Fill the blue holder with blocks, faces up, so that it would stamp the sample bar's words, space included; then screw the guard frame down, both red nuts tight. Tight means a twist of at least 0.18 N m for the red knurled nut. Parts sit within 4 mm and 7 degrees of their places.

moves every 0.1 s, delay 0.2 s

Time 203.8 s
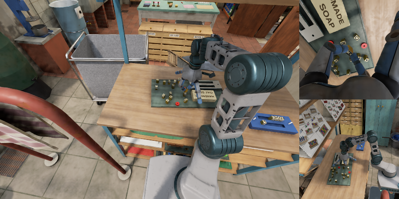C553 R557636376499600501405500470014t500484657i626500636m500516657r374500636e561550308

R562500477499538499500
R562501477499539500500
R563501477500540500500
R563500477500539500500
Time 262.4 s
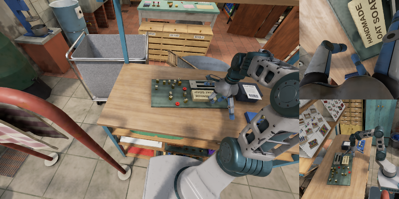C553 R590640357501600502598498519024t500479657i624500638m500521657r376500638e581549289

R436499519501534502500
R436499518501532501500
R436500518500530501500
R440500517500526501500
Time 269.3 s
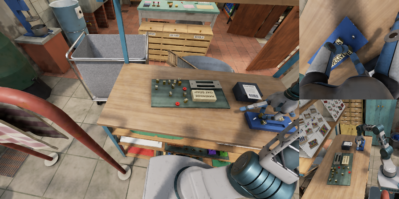C553 R656646338500600502515498599014t500484657i628500634m500516658r373500635e609558287

R500505500
R500504500
R500504500
R500505500
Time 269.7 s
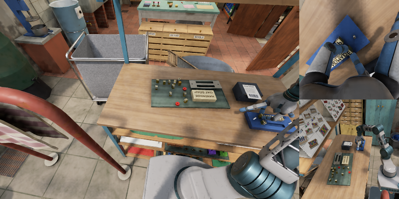C553 R657648338500600502514498599014t500484657i628500634m500516658r373500635e610559288

R500504500
hold
hold
Rt500501500m500499500
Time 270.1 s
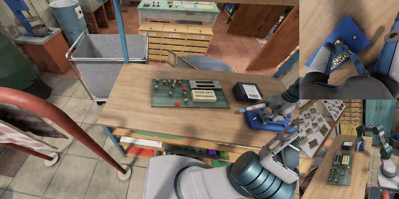C553 R657650338500600502514498599014t500484657i628500634m500516658r373500635e610560288

Rt500501500
R500499500t500500499m500500499
R500494500t500498499m500501499
R500488500t500496499m500503499
R499481500t500496500m500504500
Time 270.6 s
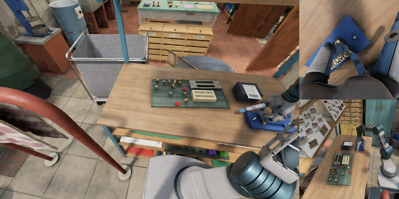C553 R657650338500600502514498599016t500483658i628500634m500518659r373500635e610560288

R498478500i498500502m500503500r501500501
R491483502500501500500r502500502
R481490505500503500500i497500503
R464496511499507500500r502500502
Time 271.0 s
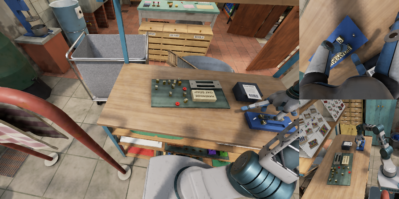C553 R657643338500600502514498599024t500479657i627500635m500521658r373500635e608558287

R450499515499511500500e478491498
R440500518500515501500
R438500518500518501500
R436500519500520501500
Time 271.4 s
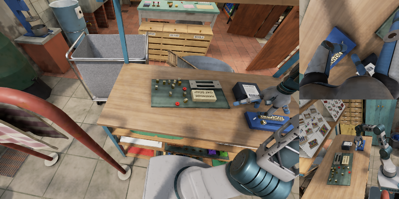C553 R643640342501600501524499597024t500479657i625500637m500522658r375500637e601554285

R436500519500521501500
R436499518500521501500
R436500519500522501500
R436500520500522501500
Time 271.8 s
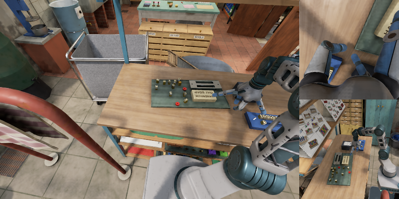C553 R616640350501600502551498586024t500479657i625500638m500522658r375500638e589551286

R436500519500521501500
R437500518500520501500
R438500518500519501500
R442500517500515501500e484502517
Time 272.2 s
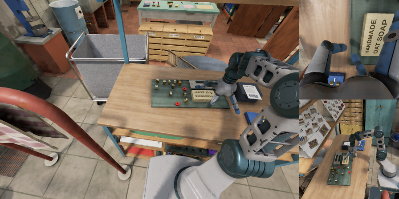C553 R588640358501600501576498565024t500479657i624500638m500522658r375500638e580549290

R448500515500512501500
R461504511501509501500
R472510509501505501500
R485515505500502501500
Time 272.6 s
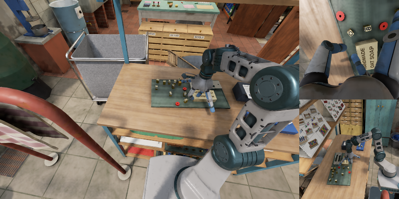C553 R563640365501600501589499546024t500479657i624500638m500522658r375500638e572550298

R495516502
R500510500
R501503500
hold
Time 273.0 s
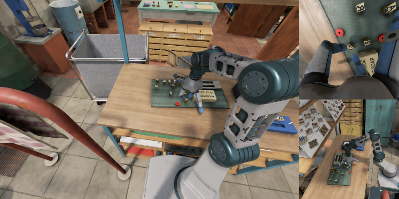C553 R555646368501600501591499541024t500479657i624500638m500522658r375500638e568551303

hold
R501502502
R501504503
R501509503
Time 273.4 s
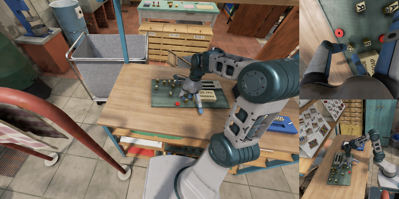C553 R556647368500600501591499541024t500479657i624500638m500522658r375500638e569551303

R500512502
R500511500
R500508500
R500504499
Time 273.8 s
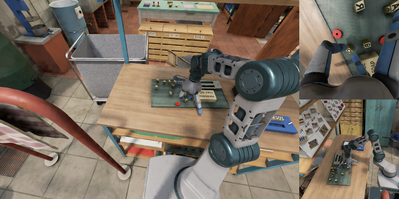C553 R556650369500600501591499541024t500479657i624500638m500522658r375500638e568551305

hold
R500500500
hold
Rt500505501i502500498m500494500r497500497
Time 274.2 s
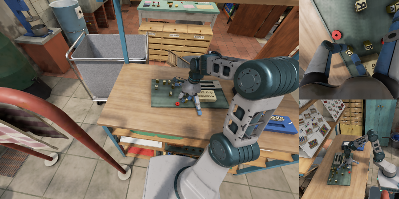C553 R556652369500600501591499541024t500479657i624500638m500522658r375500638e568552306

hold
Rt500504500i502500498
hold
Rt500503499m500496499r499500499
Rt500504498m500494497
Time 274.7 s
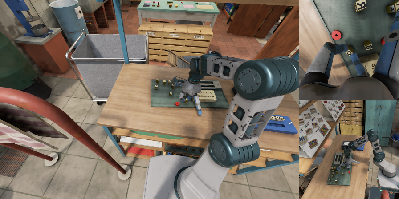C553 R556652369500600501591499541016t500483658i626500636m500518658r373500635e568552306

Rt500505498m500493497
Rt500505497m500492495
Rt500505497m500491495
Rt500506497
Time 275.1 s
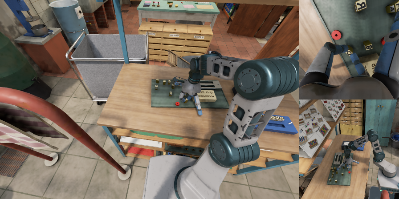C553 R556652369500600501591499541014t500484658i626500636m500517658r372500635e568552306

hold
hold
R500488500
R501475499500499500500
R504466498500498500500
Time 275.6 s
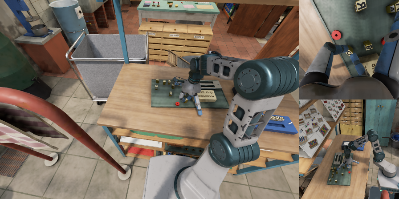C553 R556652368500600501591499541014t500484657i626500636m500517657r372500635e568552306

R510464496500497500500
R523473492500495500500
R538486487499493500500
R552496482499491500500
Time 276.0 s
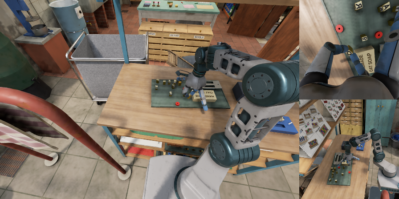C553 R559638367500600502589499545014t500484657i627500636m500517657r372500635e570550300

R560500478500488499500
R563500476500486499500
R564500477500485499500
R564501478499484500500e522502486
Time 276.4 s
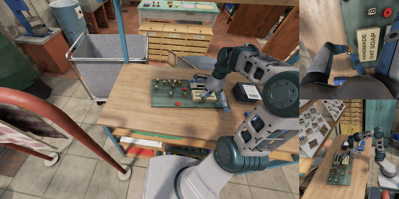C553 R582636359500600502581499558014t500484657i627500636m500517657r372500635e577549291

R564501478499484500500
R564500477500483499500
R563500478500483499500
R563500477500483499500
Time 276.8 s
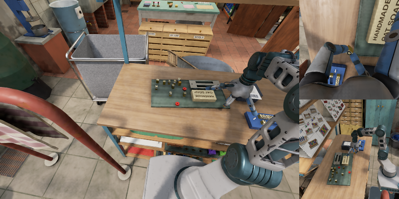C553 R609637350499600501565499576014t500484657i627500636m500517657r372500635e586550284

R564501477500483499500
R563501477500484499500
R563500478500485499500
R564500478500486499500
